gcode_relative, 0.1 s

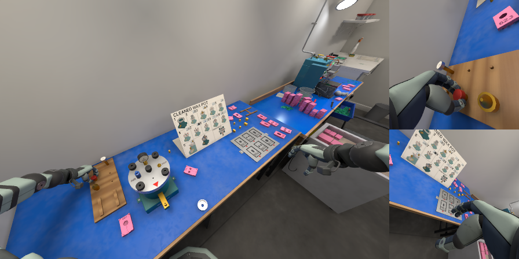R 443 -363 1077, 0 -1 -100, 98 17 0, 65, tips 13 1 105, 20 78 106, 6 78 106, -8 34 56. L 432 576 841, 0 0 -100, -100 -1 0, 19, tips 13 -23 104, 19 -54 105, 5 -54 105, -8 -35 48. Base. Camera 136 8 1501, 74 6 -67, 8 -100 0

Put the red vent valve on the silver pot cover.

T1 G91 G1 X0.0 Y0.0 Z0.0 A0.0 B0.0 C0.0 S64.8
T2 G91 G1 X0.0 Y0.0 Z0.0 A0.0 B0.0 C0.0 S4.2
